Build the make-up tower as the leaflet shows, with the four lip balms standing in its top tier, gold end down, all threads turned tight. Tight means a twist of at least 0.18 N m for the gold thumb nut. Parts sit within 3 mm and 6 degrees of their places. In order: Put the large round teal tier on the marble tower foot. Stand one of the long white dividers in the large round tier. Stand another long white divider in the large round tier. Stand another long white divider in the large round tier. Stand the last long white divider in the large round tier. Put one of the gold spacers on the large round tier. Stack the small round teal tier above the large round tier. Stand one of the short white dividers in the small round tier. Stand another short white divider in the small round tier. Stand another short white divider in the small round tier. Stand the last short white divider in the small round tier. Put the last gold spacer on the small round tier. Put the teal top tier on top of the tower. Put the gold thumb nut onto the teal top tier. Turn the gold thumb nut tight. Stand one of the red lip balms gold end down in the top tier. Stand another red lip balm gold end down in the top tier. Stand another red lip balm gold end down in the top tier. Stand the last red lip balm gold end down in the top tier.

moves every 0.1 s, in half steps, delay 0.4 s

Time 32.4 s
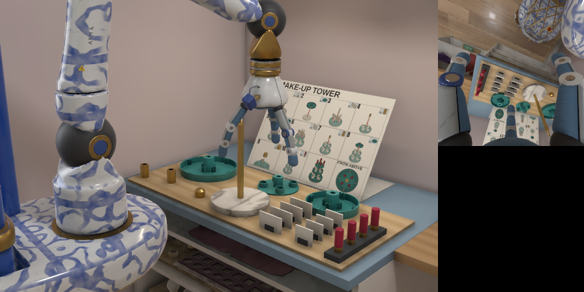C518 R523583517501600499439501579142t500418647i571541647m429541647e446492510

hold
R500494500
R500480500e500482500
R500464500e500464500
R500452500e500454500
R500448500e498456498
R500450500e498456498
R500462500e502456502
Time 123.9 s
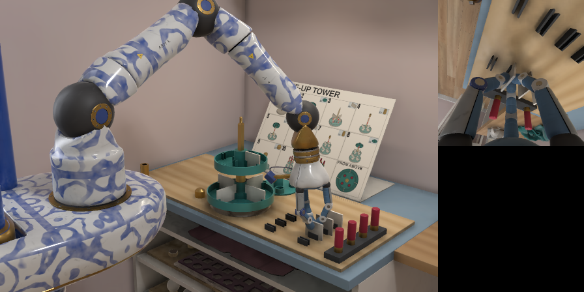C518 R556640552513598487570500571000t500490646i506504645m495504646e489522562

R494430554
R489428572
R485430584
R479436588e454492526
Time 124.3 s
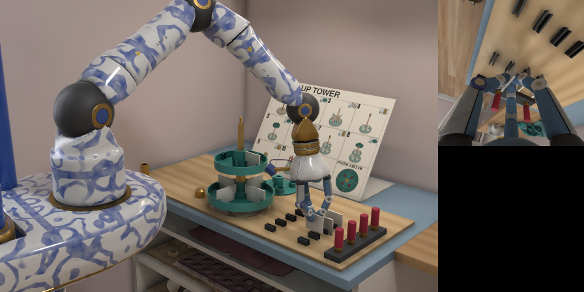C518 R556634553513598488570500571000t500490646i505504645m495504646e486518562

R475440590
R469444592
R463450590
R457454590
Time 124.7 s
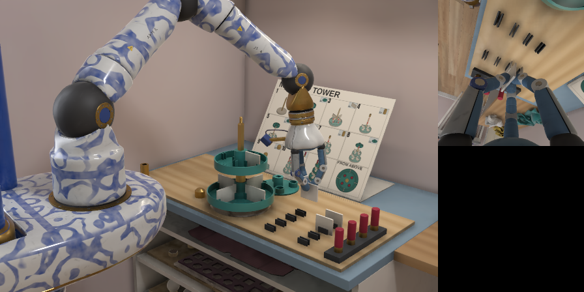C518 R554619567513598488570500571000t500490646i505504645m495504646e477514565

R449458588
R443462585e458502520
R437466583e456504520
R429472579e456502518
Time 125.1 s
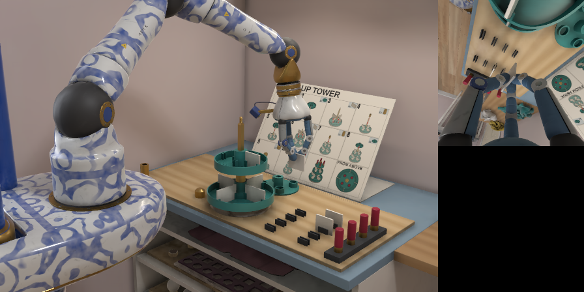C518 R548607586513598487570500571000t500490646i505504645m495504646e469512570

R423480567e454498512
R418486553e450492508
R420498529
R424508503
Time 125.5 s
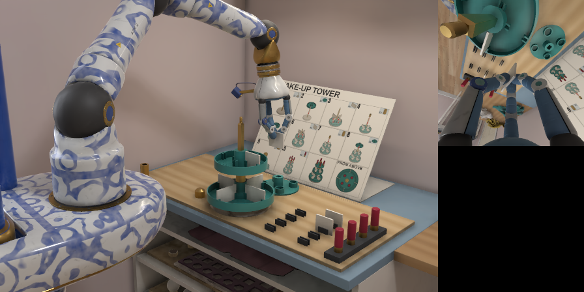C518 R536599604513598487570500571000t500490646i505504645m495504646e460513574

R432522479
R442532465
R462536468
R482530480
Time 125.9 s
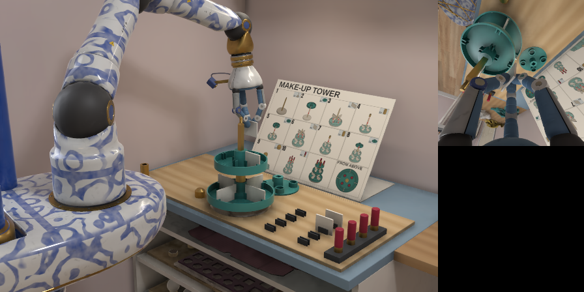C518 R520596615514598487570499571000t500490646i505504645m495504646e449511575

R494518492
hold
hold
hold
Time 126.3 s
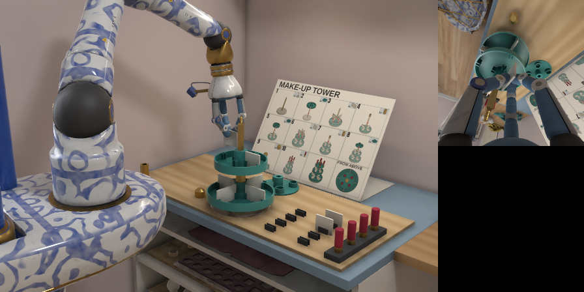C518 R508602610513598488570499571000t500490646i505504645m495504646e441506572

hold
R502506498498500502500
R506512496496500504500
R506512496
R502508498
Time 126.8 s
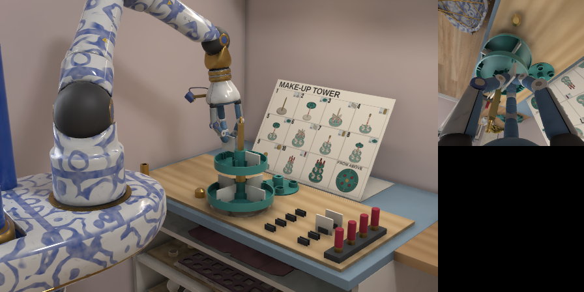C518 R507605609513598488570500571000t500490646i505504645m495504646e441506572

R500506498
R500508500
R500512500
R500512500
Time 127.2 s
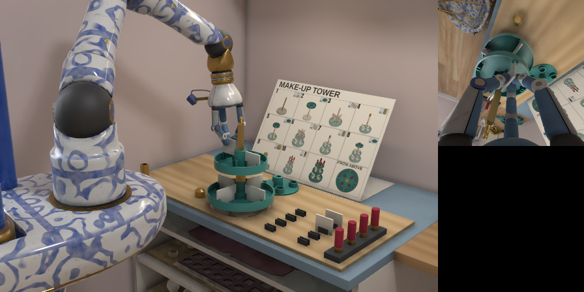C518 R508607609511598486570502571000t500490646i505504645m495504646e443508574

R500508500
hold
hold
hold
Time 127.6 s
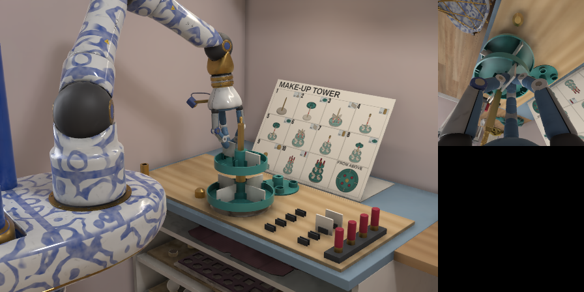C518 R508609608511598486570502571000t500490646i505504645m495504646e443508574

R500504500
R500510500
R500512500
R500510500t500519489i477486482m522487482
Rt500507497i492495495m508495495
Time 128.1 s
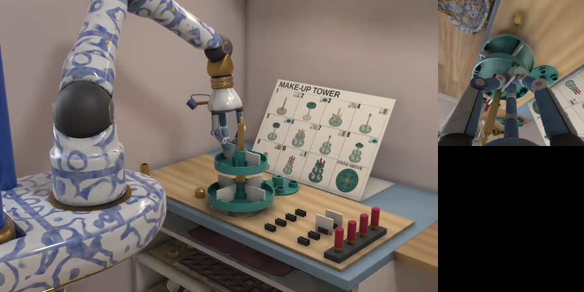C518 R508610609511598486570502571000t500490646i505504645m495504646e443509574

Rt500499500i501500500m499500500
Rt500499500i501501500m499501500
Rt500499499i501501499m499501499
Rt500499499i502501499m499501499
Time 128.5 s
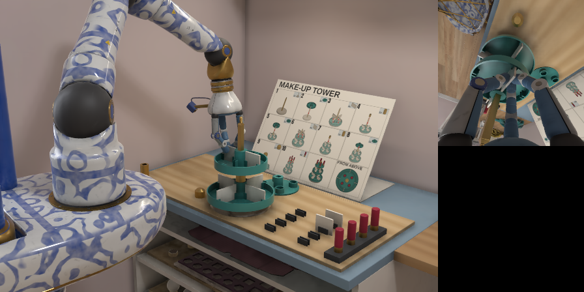C518 R508612609511598486570502571000t500490646i505504645m495504646e443510575

Rt500496500i505502500m495502500
Rt500495500i505502501m494502501
Ri505502501m494502501
Rt500499500i503501501
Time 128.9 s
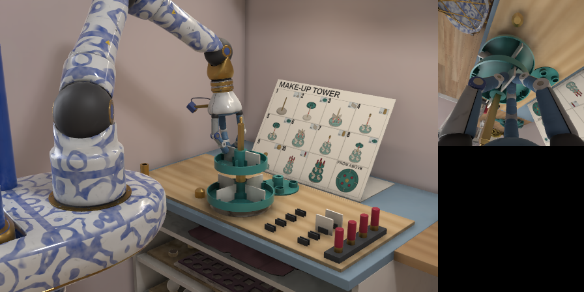C518 R508612609511598486570502571005t500487646i507506646m493505646e443510575

R500496500t500499500i504502500m496502500
R500484500t500498500i505502500m496503500e494498500
R502466500t500497500m496502500
R506440502
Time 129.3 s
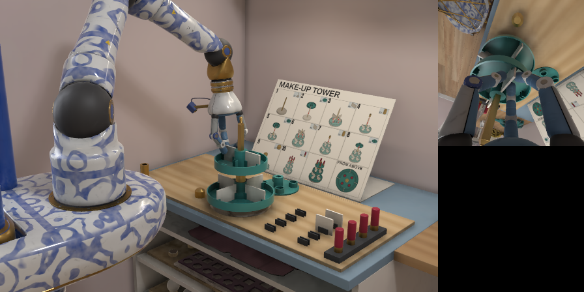C518 R508612609511598486570502571015t500482646i512508646m487507646e443510575

R516420506
R528422510
R544436512
R560464513
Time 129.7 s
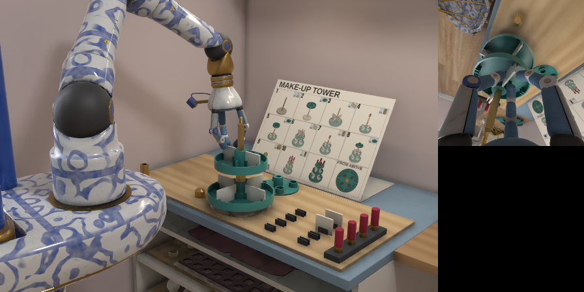C518 R508607609511598486570502571023t500480646i517510646m483510646e442509575

R572490511
R580516499
R580532483e552536514
R574536457502500498500
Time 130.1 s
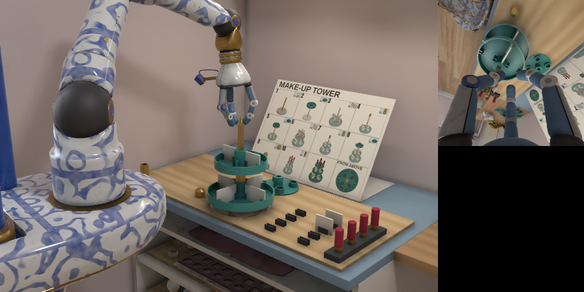C518 R515592611511598486570502571025t500480646i518510646m483510647e445506571

R565538435
R553538416502502498500
R547538408
R547542406502500498500
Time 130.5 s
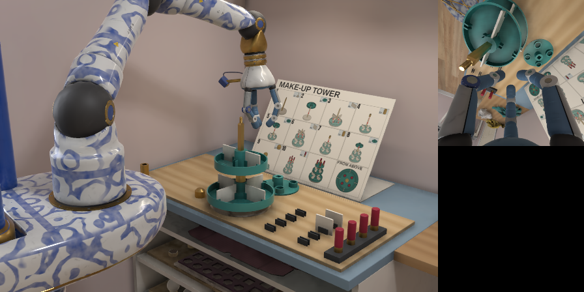C518 R531596609511598485570503571025t500480646i518510646m483510647e457512575

R547546408e534502484
R549552412500500498500
R551556416
R553560420
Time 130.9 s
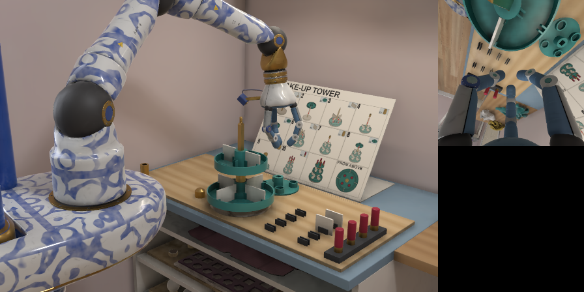C518 R542604592512598487571501571025t500480646i518510646m482510647e464512572

R553562424
R549564432
R543562444
R528550462502502498500
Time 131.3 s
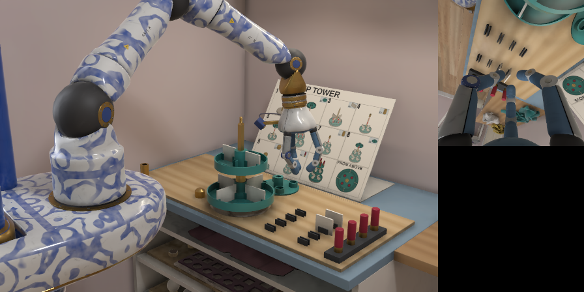C518 R552615574512598487571501571025t500480646i518510646m482510647e473514568

R516536480
R506518492500500498500
hold
hold
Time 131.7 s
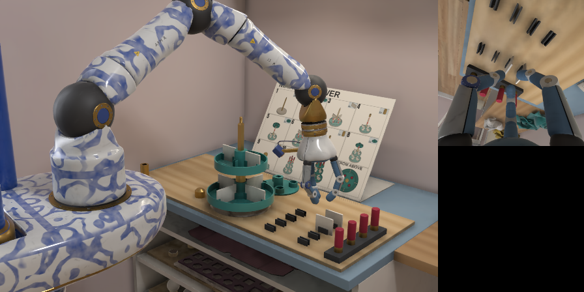C518 R562629561512598487571501571025t500480646i518510646m482510647e486521564

hold
R500500500
hold
hold
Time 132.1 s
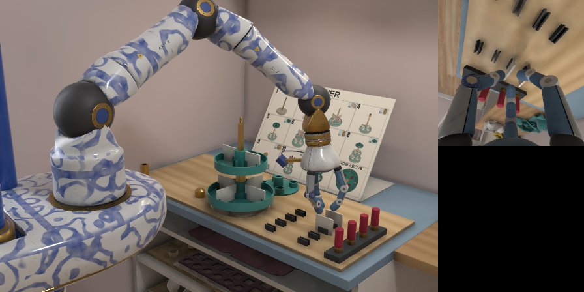C518 R563632559513598487571500570025t500480646i518510646m482510647e489523564

hold
R500508500
R500518500
R500526500500498500500
R500530498
R500526498
R500520500e504516506
hold
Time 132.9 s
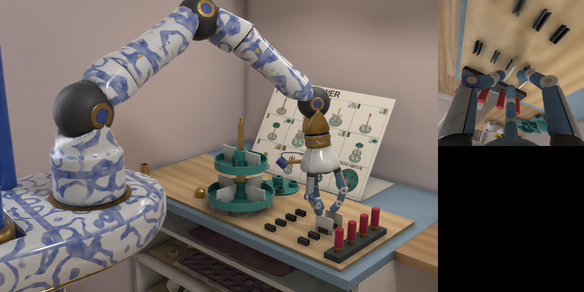C518 R563634559513598487571500570025t500480646i518510646m482510647e489524564

R498504500
hold
Rt500504500i496498500m504498500
hold
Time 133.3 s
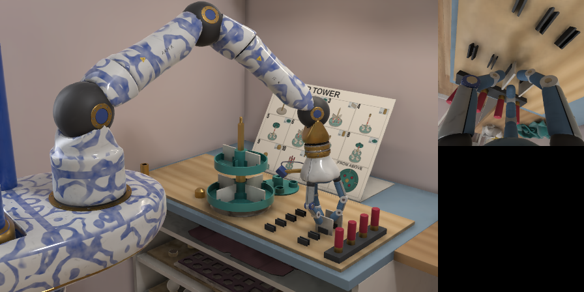C518 R563639559513598487570500571025t500480646i518510646m482510647e491528564

R500498500t500504500m504498500
Rt500504500i496498500m504498500
Rt500504500i496498500m504498500
Rt500504500m504497500
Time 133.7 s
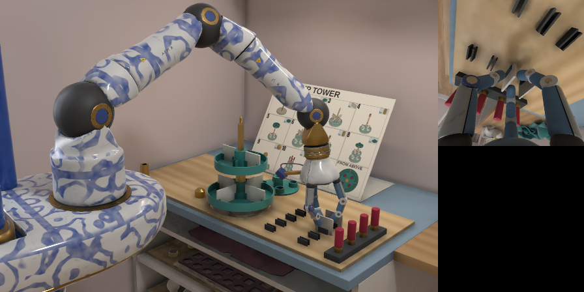C518 R563640559513598487570500571024t500480646i517510646m483510647e491528565

Rt500504500i496498500m505497500
Rt500504500i496498500m505497500
Rt500499500i496497500m503498500
Rt500499500i496497500m500500499
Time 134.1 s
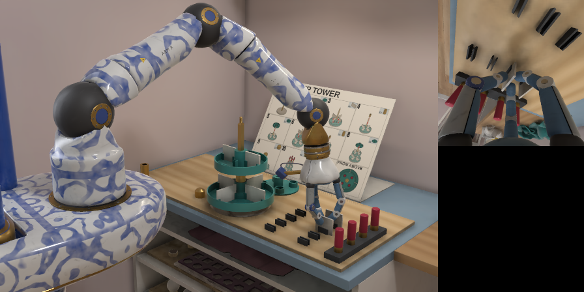C518 R563640559513598487570500571013t500486646i512507646m488507647e491528565

Ri495497500
Rt500502499i498499499m502498499
Rt500511494i488492491m514491492
Rt500521488i477486481m525485482
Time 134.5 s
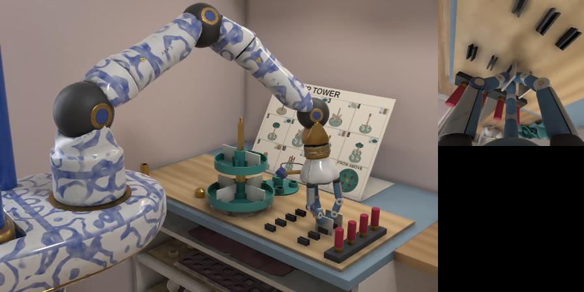C518 R563640559513598487570500571006t500488647i509506647m491505648e491528565

Rt500526483i471482472m531482472
Rt500525484i472483474m530483473
R500492500m529483474
R500478500
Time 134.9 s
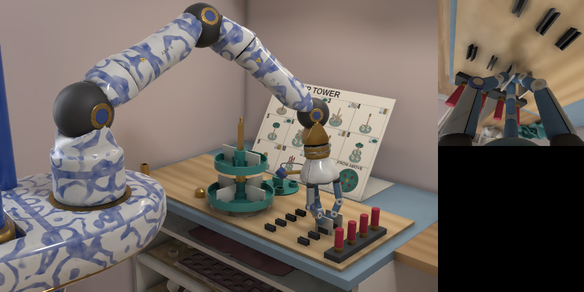C518 R563640559513598487570500571003t500488646i506504647m493504646e491528565

R494458502500494500500
R486442504500486500500
R476436506500476502500
R466440508500468502500
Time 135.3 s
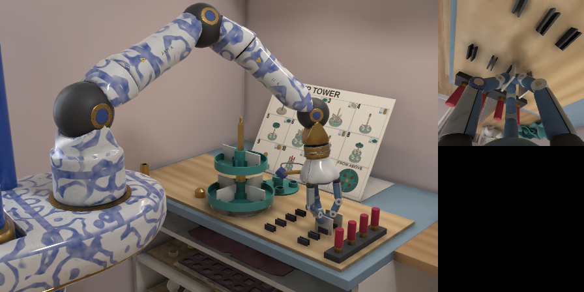C518 R563639559513598487570500571000t500489646i505503645m495503645e490528565

R460444510500464500500
R456448512500464500500
R454452512500464502500
R454456512500464502500
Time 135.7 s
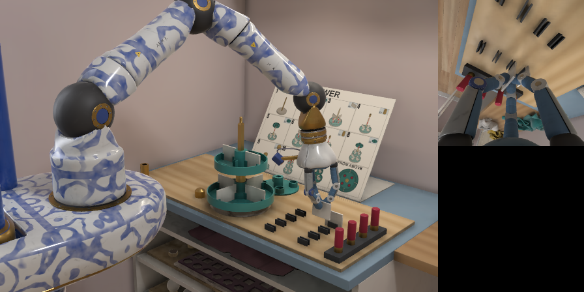C518 R560629560514598489563500577000t500489646i505503645m495503645e486519563

R452458512498464500500e456454480
R448458514498462500500e452456478
R444458515500462502500e452456472
R442460515500464502500e454456466
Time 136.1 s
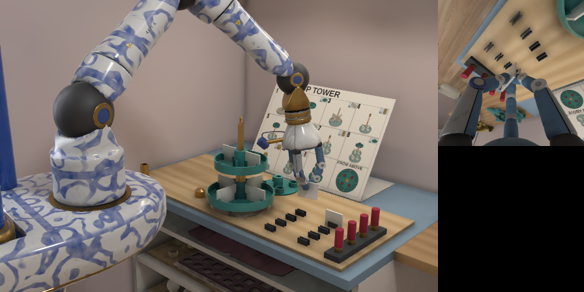C518 R552618562517598493541499591000t500489646i505503645m495503645e478506558

R438460517500464500500e454458464
R436462521500464500500
R432466523500462502500
R432468525498462502500
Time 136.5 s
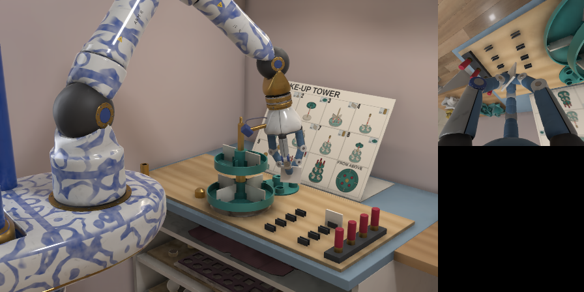C518 R541609565518598497515500599000t500489646i505503645m495503645e468496552

R432470527498464502500
R434474529500464500500
R438480533500464500500
R444486537500462502500
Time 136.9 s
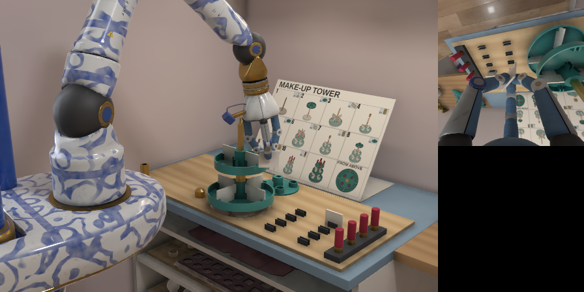C518 R528601570518598502488500599000t500489646i505503645m495503645e458488544

R454496542500462502500
R464506546500464502500
R478518548500466500500
R490532550500466500500
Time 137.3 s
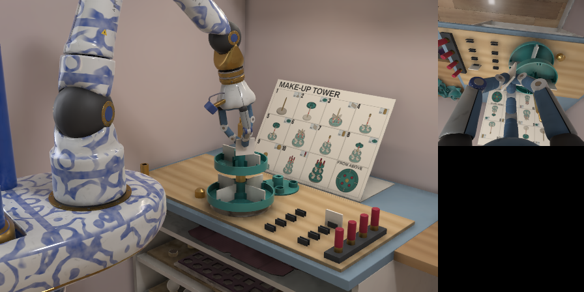C518 R514596576518598507463500593000t500489646i505503645m495503645e451483536

R498540540502472500500
R500536524502484500500
R500524508
R500512502
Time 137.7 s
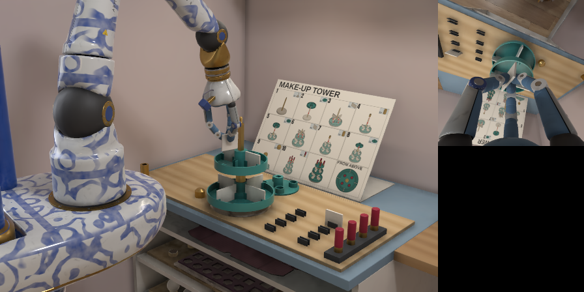C518 R506597586515598510440501580000t500489646i505503645m495503645e450483538

hold
hold
hold
hold
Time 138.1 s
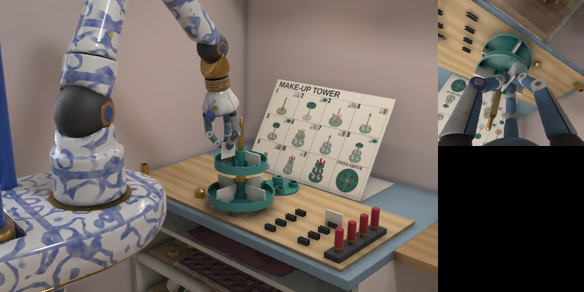C518 R505604591513598512430501571000t500489646i505503645m495503645e454487544

R502502502
R504506502500500498500
R506508504500500496500
R504508504
R502508502
R500508500
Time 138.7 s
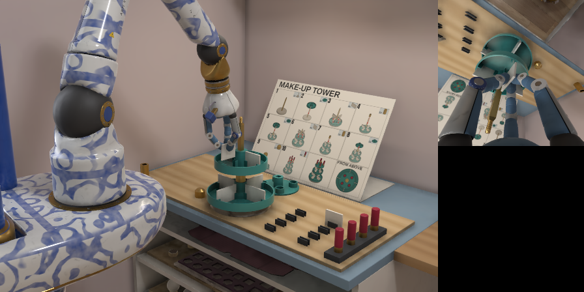C518 R506605592514598513430501571000t500489646i505503645m495503645e454487544

R500508500
R500508500
R502510500
R500512500
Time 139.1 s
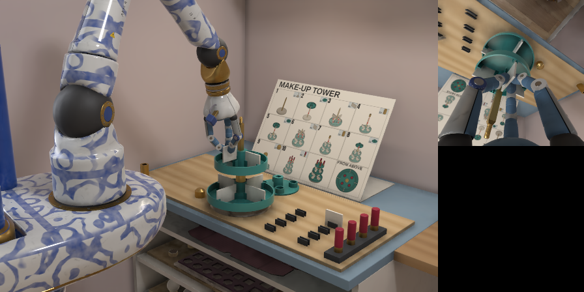C518 R506607592515598512430502571000t500489646i505503645m495503645e454488546

R500508500
hold
hold
R500506500
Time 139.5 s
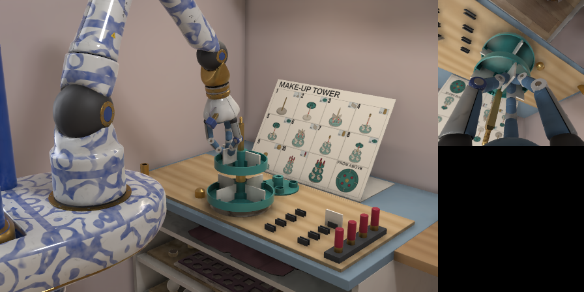C518 R506608592515598513430502571000t500489646i505503645m495503645e455488547

R500510500
R500512500
R500510500t500519489i478487482m523487482
Rt500507497i492495495m508495495
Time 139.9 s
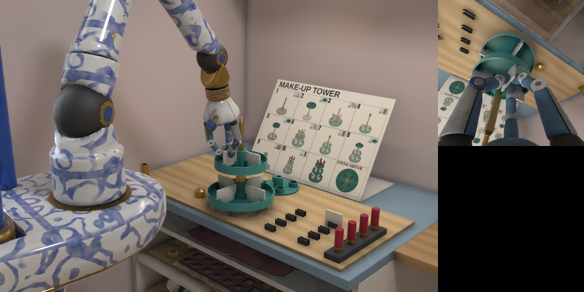C518 R506610592515598513430502571000t500489646i505503645m495503645e456489547

Rt500499500i501500500m499500500
Rt500499500i501500500m499500500
Rt500498500i501500500m499501500
Rt500498499i501501499m498501499
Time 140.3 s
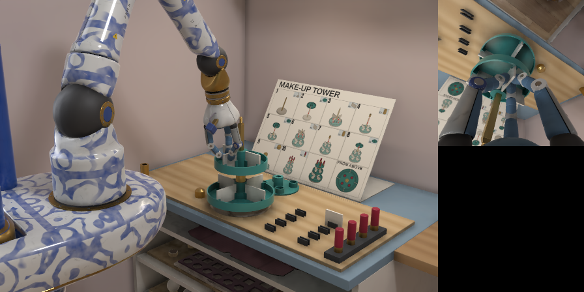C518 R506612592515598513430502571000t500489646i505503645m495503645e456490548

Rt500497499i502501499m497501499
Rt500497499
R500500498t500498500i503501500m497501500
Rt500500501i505502501m496502501
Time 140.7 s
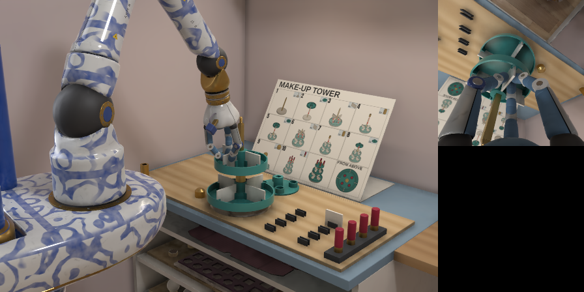C518 R506612592515598513430502571004t500487646i507505646m493505646e457490548

R500498500m496502501e492500504
R500484500m497502501
R498466496500502500500t500497501i505503501m495503501
R494442484498508500500t500496500
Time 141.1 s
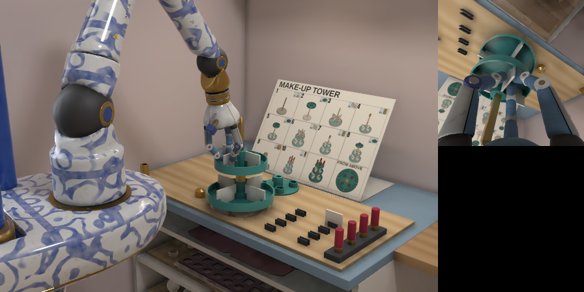C518 R506612592515598513430502571010t500483645i509506645m491506645e457490548

R488428474496516502500m496502500
R488436462496526506500t500498500i502501500m498501500
R494452450496532508500
R506472446494536508500
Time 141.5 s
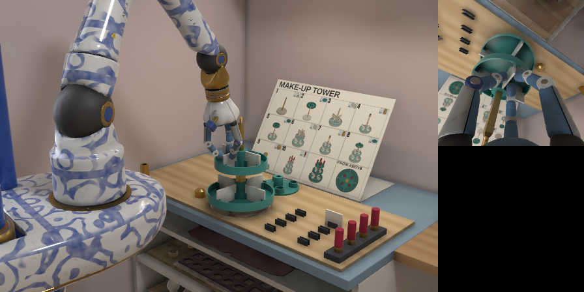C518 R506609592515598513430502571016t500484646i514508646m486508646e454488547

R518486446494538508500
R536498448496538508500
R552506450496536508500
R568514455496538508500
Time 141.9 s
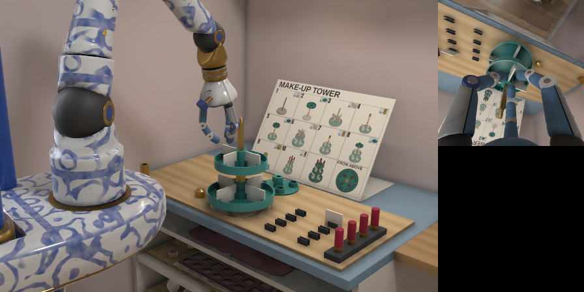C518 R504596584514599508443501582024t500480647i517510647m483510646e449483537

R578520461498538508500
R586524465500538508500
R588528471500536508500e564542547
R588532477500536508500
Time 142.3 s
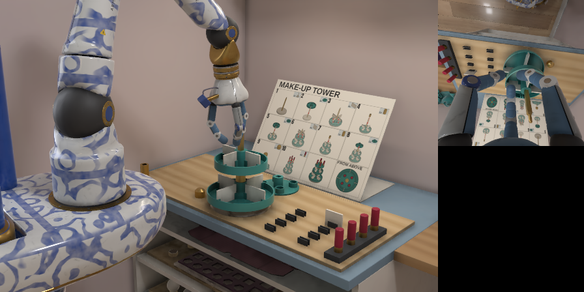C518 R511595573510600502466501594024t500480647i517510647m483510646e451483536

R586534483500536508500
R582536487502538508500
R576538491502538506500
R570540497502536506500
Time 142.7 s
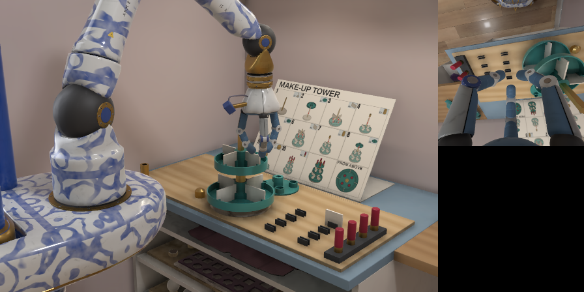C518 R528600565503600499493501600024t500480647i517510647m483510646e463490545

R566540499504536506500
R566542501504538506500
R564542501504538506500
R560546505506538506500
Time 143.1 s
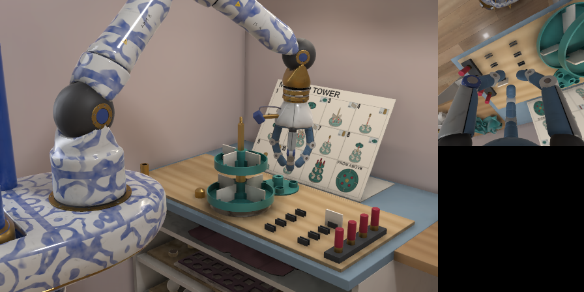C518 R545607562496600500520501598024t500480647i517510647m483510646e479502551

R558548507506536506500
R554554506506536506500
R550558506506534504500
R534550506506524502500
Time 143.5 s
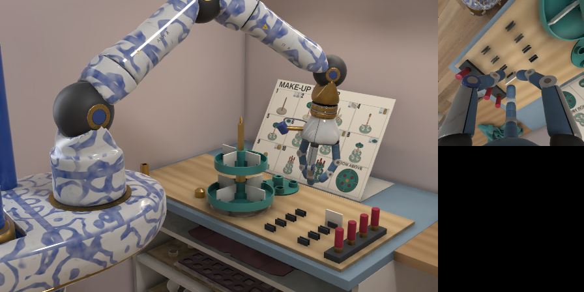C518 R558616562491600503545501589024t500480647i517510647m483510646e492515553

R518536504504514500500e516536500
R508518502
hold
R500500500
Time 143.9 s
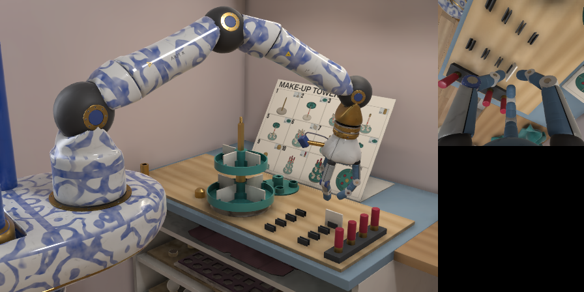C518 R570627563488599510567501575024t500480647i517510647m483510646e504531551

hold
hold
hold
R500508500
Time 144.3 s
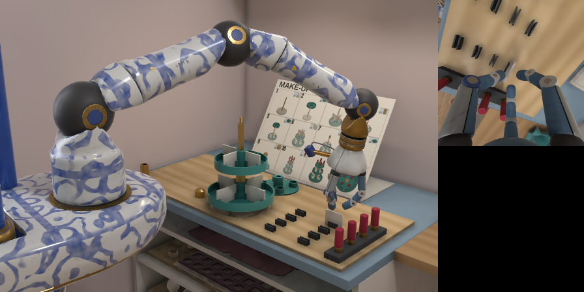C518 R572632564488599512571500570024t500480647i517510647m483510646e506536550

R500518500500498500500
R500526500
R500530500
R500526500
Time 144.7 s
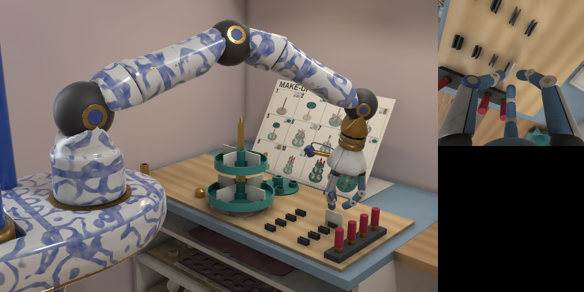C518 R572632564489599512571500570024t500480647i517510647m483510646e506536551

R500520500
R498512500
hold
hold
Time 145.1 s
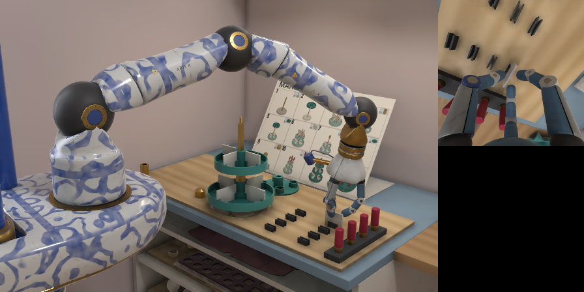C518 R572638564488599512570500571024t500480647i517510647m483510646e507539550

Rt500503500i497499500m502499500
Rt500505500i496498500m504498500
Rt500505500i496498500
Rt500505500i495497500m504498500
Rt500505500i495497500m504497500
